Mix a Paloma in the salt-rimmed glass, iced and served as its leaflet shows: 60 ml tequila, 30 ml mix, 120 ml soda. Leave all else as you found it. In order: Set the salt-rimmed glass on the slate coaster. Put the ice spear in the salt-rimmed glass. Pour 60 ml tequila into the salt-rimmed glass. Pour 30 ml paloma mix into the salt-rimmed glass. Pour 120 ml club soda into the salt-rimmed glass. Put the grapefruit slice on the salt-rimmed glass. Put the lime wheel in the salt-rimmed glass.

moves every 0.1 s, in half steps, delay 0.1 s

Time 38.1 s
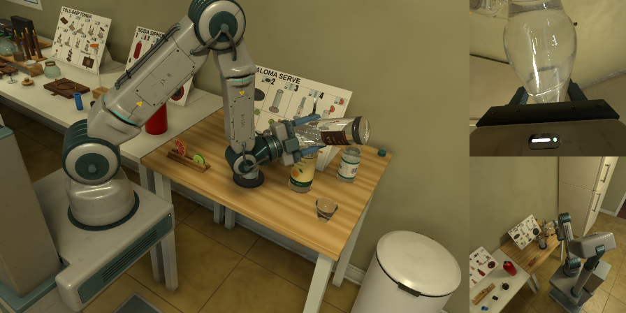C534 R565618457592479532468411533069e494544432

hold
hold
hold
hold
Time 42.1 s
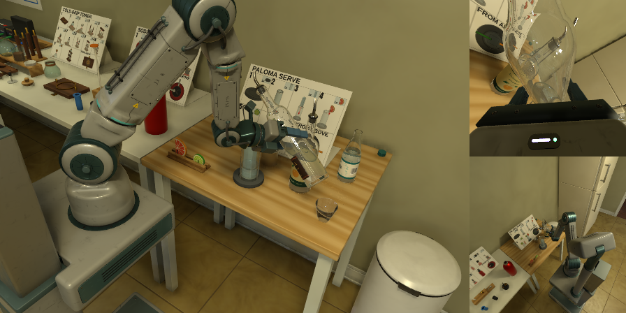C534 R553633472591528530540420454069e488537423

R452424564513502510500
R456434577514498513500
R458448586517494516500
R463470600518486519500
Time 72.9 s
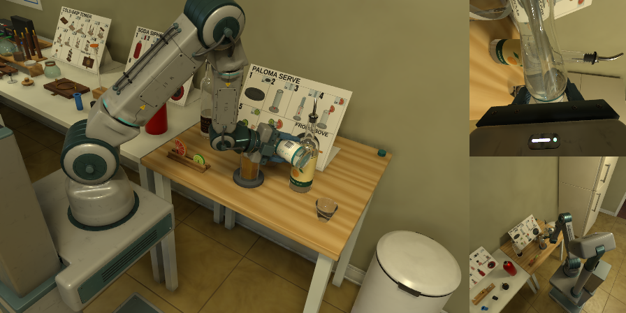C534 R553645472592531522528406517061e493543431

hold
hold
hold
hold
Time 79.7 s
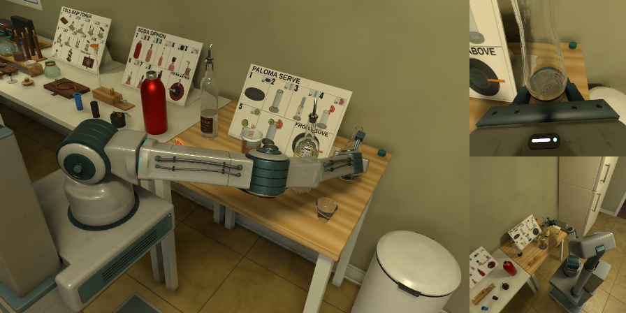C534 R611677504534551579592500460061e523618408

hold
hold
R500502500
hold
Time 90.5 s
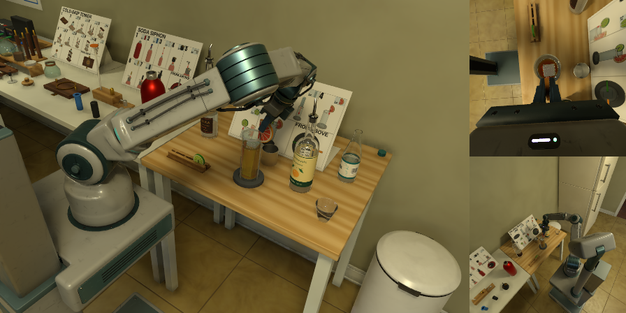C534 R529640491466591522556500583007e509561404

R500512500
R500512500e508512497
R500510500e508512497
R501508498e504506500
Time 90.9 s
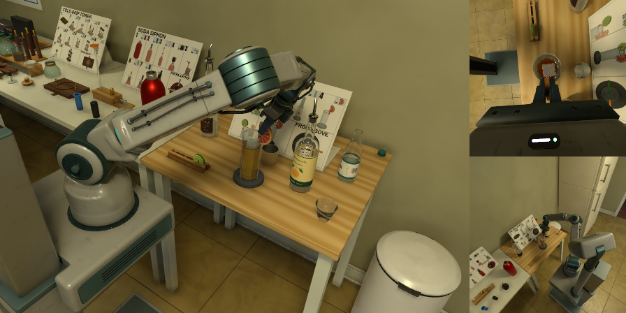C534 R529643492466591523556500583007e510562404

R500506500
R500504500
R500504500
R500506500
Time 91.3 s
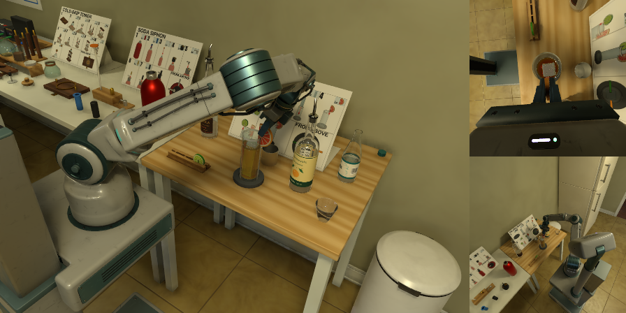C534 R529644491466591522556500583007e511563404

R500500500 B500500500
hold
hold
hold
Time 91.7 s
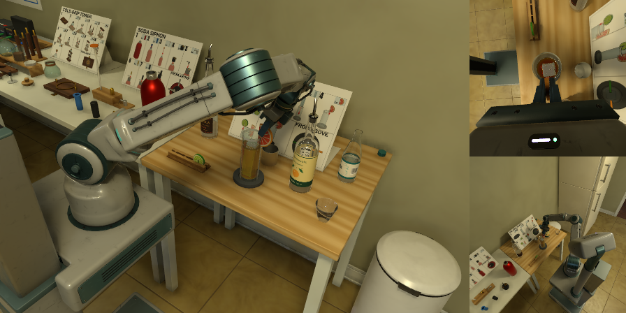C534 R529644491466591523556500583007e511563404

hold
hold
R500500500500500500515
hold
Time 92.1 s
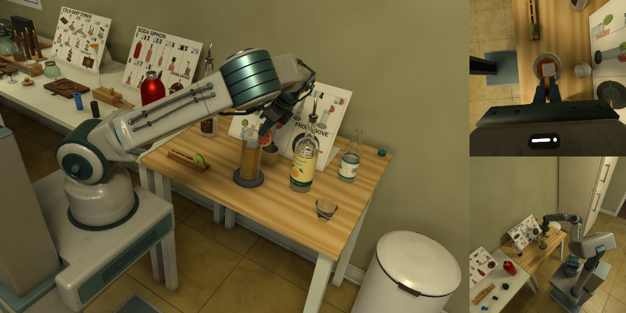C534 R529644491466591523556500583007e511563404

hold
R505484498
R513460490
R508446491
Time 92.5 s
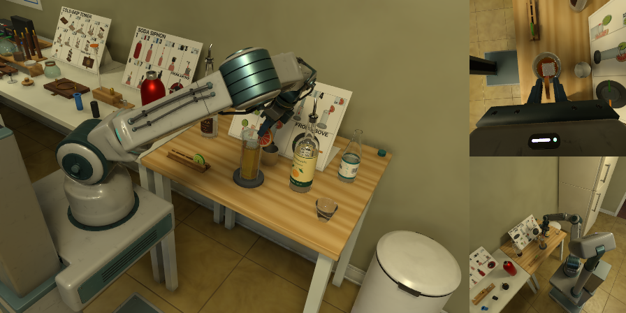C534 R530642491466591523556500583022e510563404

R495444496499500502504
R467454512e486478498
R434470526501498503500
R411496533
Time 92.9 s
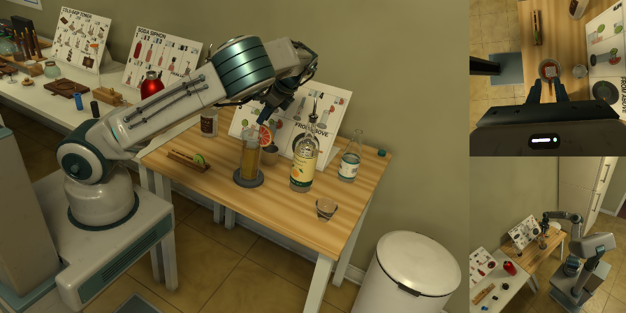C534 R526631492465591522556501583026e507557403

R404524535502498501500
R408548532e495492515
R411562529503498499500e504504521
R417572525e507508529
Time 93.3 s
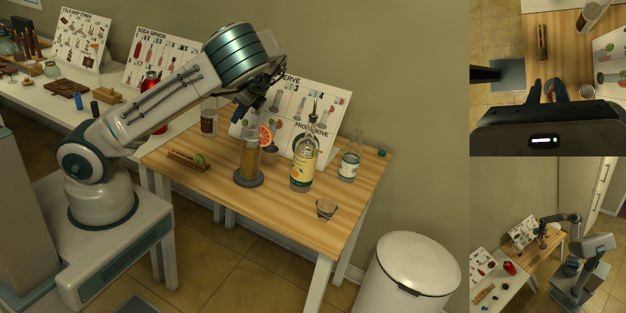C534 R507638499465591523555500584026e504553406

R422578523500500500500e508512541
R430582522e510516548
R437586519498502499500e512520553
R448576514
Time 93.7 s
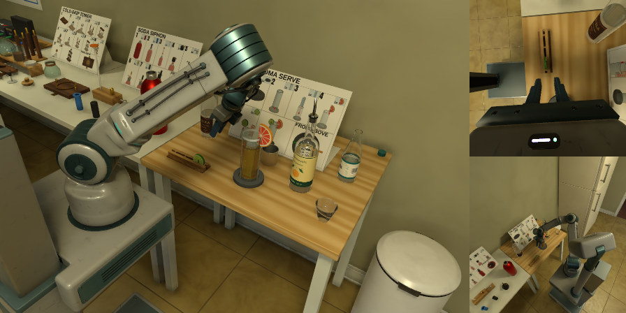C534 R491655504465591523554500584026e506555414

R460560511
R475536507
hold
R498502499
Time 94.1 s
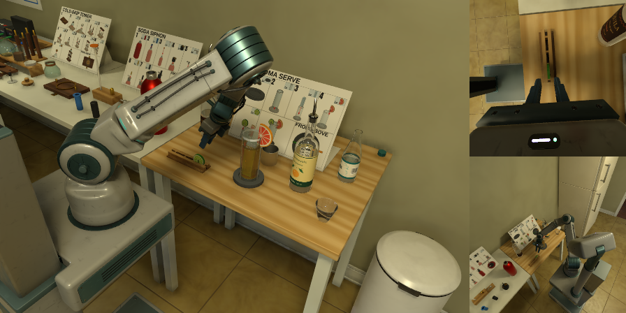C534 R483666506466591522555500584026e508559423

hold
hold
R498514504
R496538505498502499495
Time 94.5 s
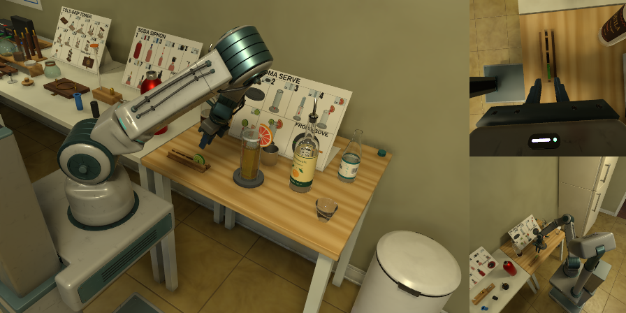C534 R483666506466591523555500584026e508559423

R492556509
R485560513e512536538
R484550511
R486538507
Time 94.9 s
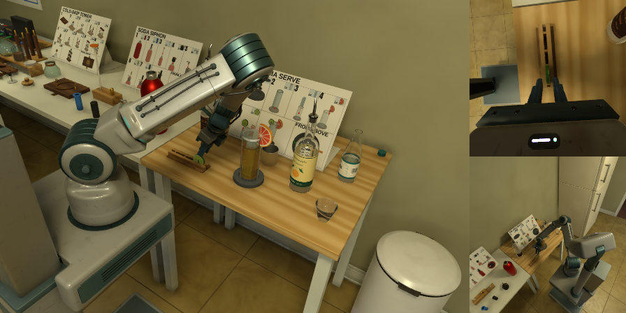C534 R481678508466591522555501583021e509564430

R491522505
R497510503
hold
hold
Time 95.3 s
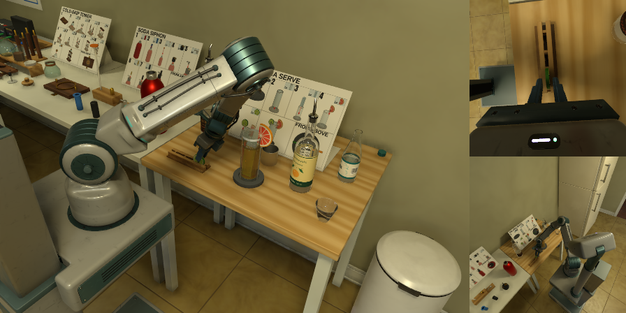C534 R479682509466591522555501583021e510567434

R500500500500500500486
hold
hold
hold
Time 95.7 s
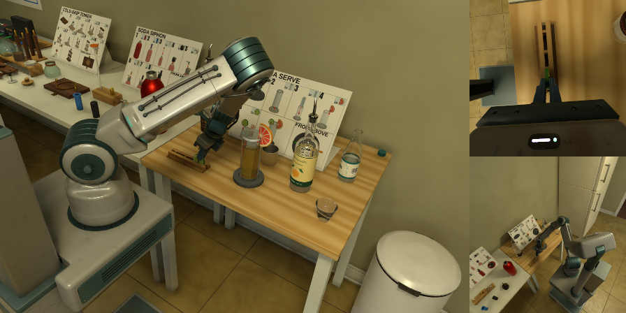C534 R479682509466591522555501583007e510567434

R500494500
R500472500
R503448499
R512434497
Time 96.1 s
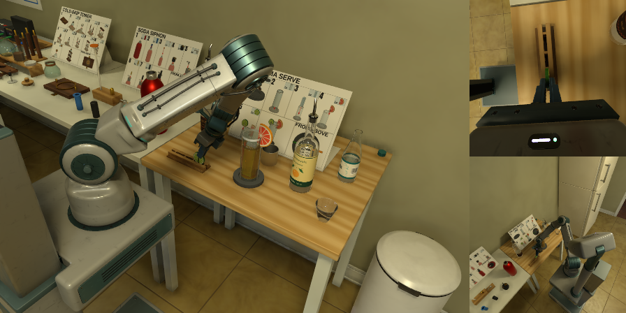C534 R479678510466591522556500583007e509565433

R527430492e494472454
R549428487e499480443
R564424484e498482440
R566420483e493480445
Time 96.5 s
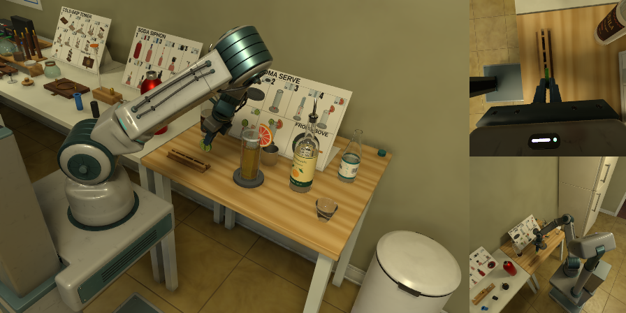C534 R487663507466592522556500583007e507559424

R561416485e490478452
R558414486e489478460
R561416485e488482467
R571432483e495494472
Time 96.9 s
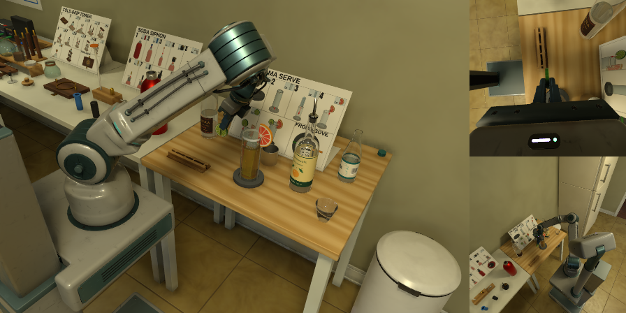C534 R500644504466591522556500583007e505554413

R578452481e502506479
R568474484e510512487
R550492489e511514494
R527500494
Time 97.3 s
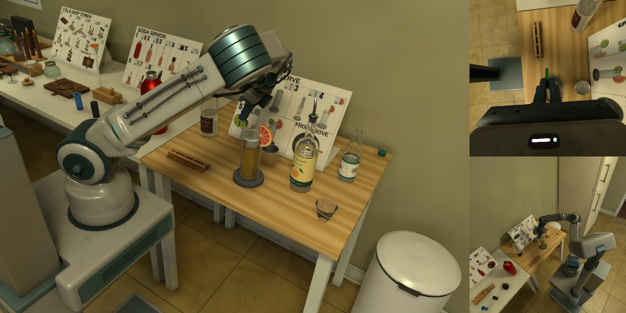C534 R515635500466591522556500583007e505554408

hold
hold
hold
R500504500
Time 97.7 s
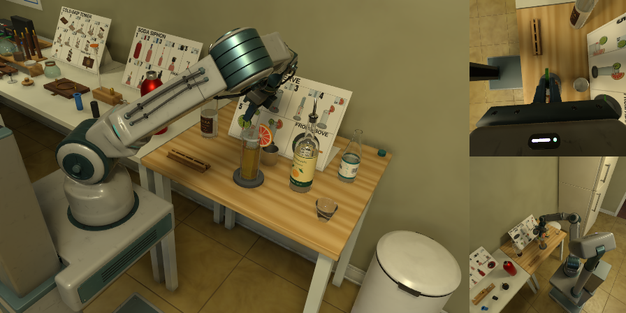C534 R517635499466591522556501583007e506556408

R500508500
R500510500501500498500
R500512500
R500512500
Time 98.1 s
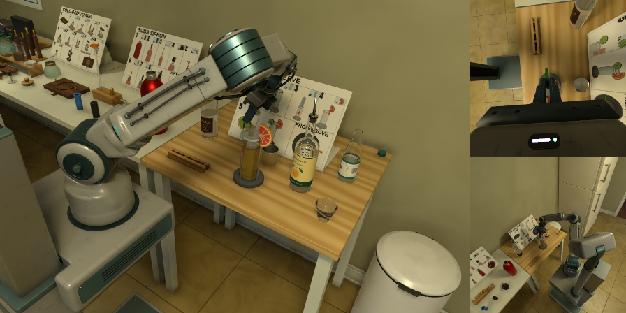C534 R517637500467592522556500583007e507556408

R500512500
R500512500
R500510500
R500510500
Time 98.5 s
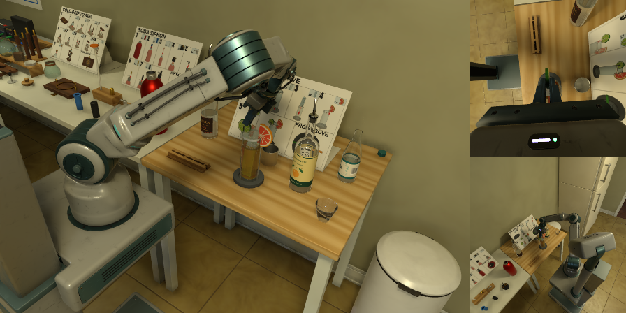C534 R517640499467592522556500583007e507557409

R500512500
R500512500
R500510500
R500510500
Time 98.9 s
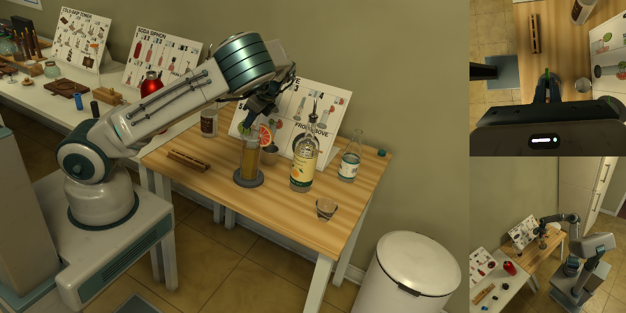C534 R517642500467592522555500583007e508558409

R500512500
R500510500
R500508500
R500506500
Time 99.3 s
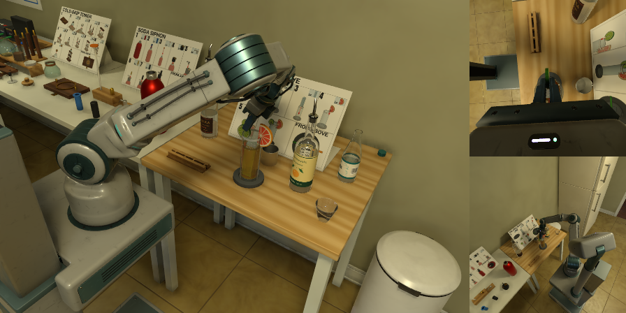C534 R517644499467592522555500583007e508558409

R500506500
R500500500
hold
hold
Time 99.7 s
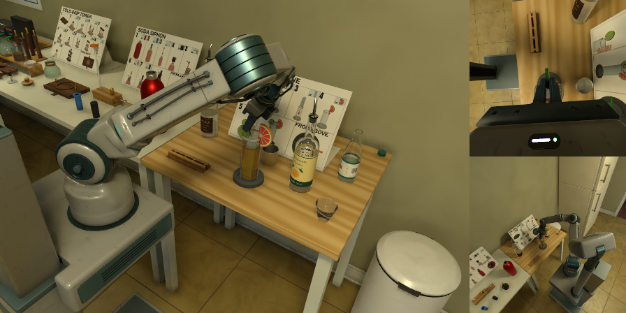C534 R517645500467592522555500583007e508559410

hold
hold
hold
R500500500500500500515
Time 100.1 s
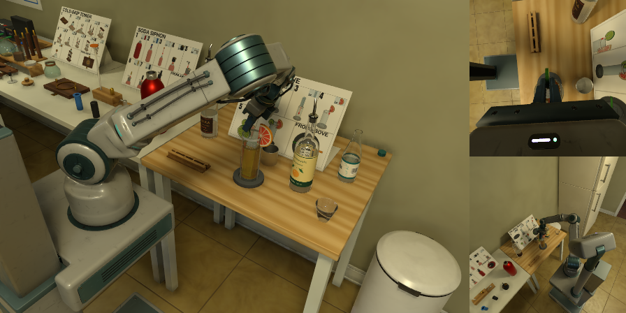C534 R517645500467592522556500583007e508559410

hold
hold
hold
hold
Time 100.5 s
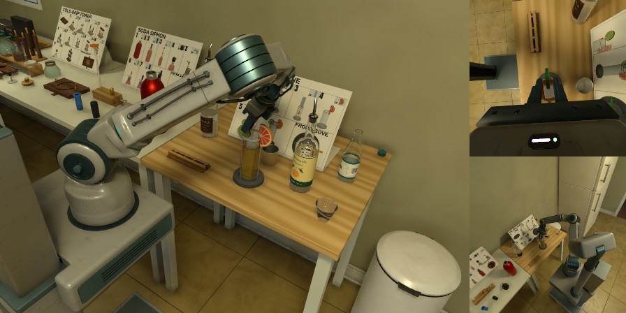C534 R517645500467592522556500583022e508559410

R500484500
R500464500500500500505
R502444501501502503500
R502434501503504503514
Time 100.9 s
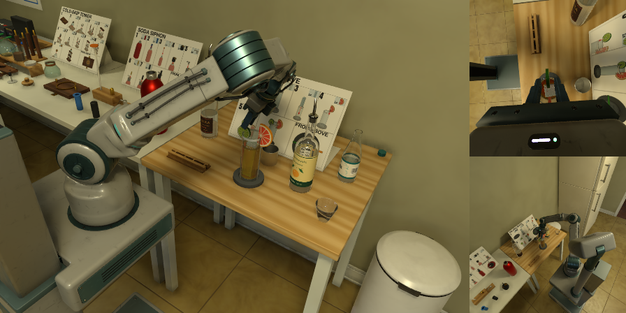C534 R517640500467592523556500583027e507557409

R506426502507508509500e489486480
R509414504511512516500e495494472
R512412503514516519500e496498468
R513412506515518520500e496498470
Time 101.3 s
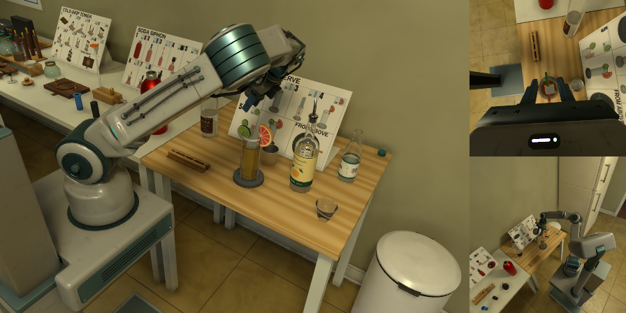C534 R519623500461587531562500579040e505553405

R508426506514514517500e497500477
R507444505510510513500e498500484
R506470502505506509500
R504488502
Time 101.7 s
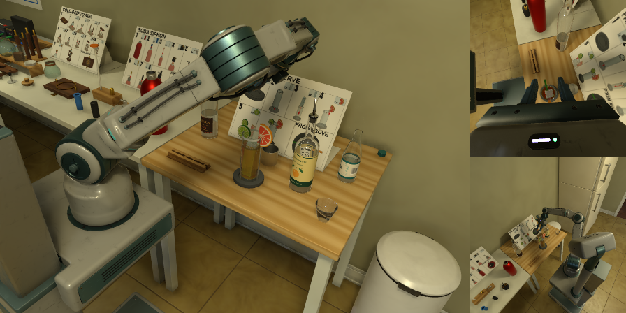C534 R521609501456579542569500572040e504553400

hold
hold
hold
hold
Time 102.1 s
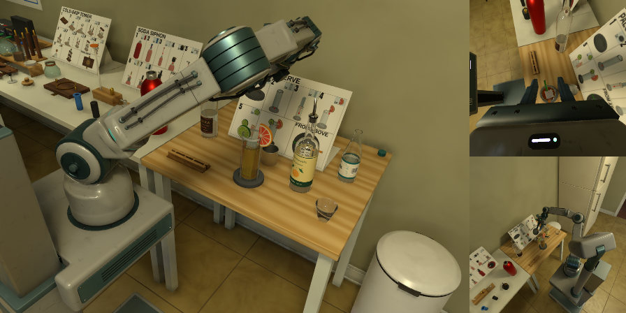C534 R521608501455579542569500572040e504553400

hold
hold
hold
hold
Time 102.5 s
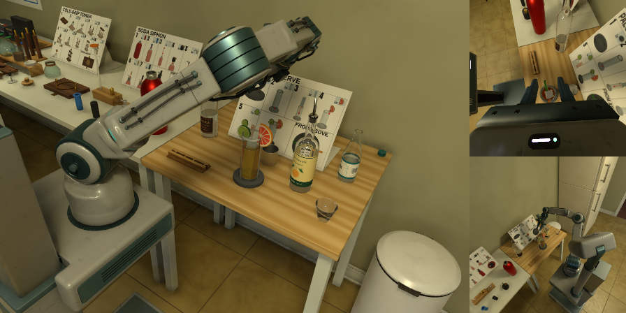C534 R521608501455579542569500572040e504553400

hold
hold
hold
hold
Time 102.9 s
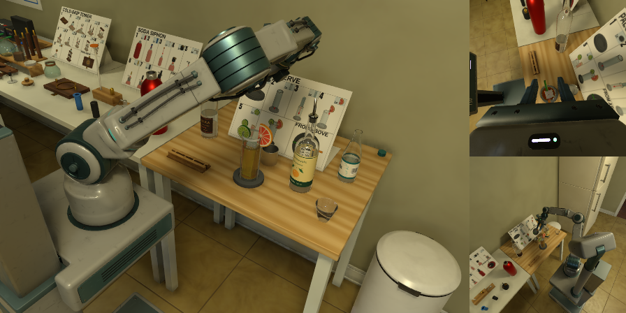C534 R521608501455579542569500572040e504553400

hold
hold
hold
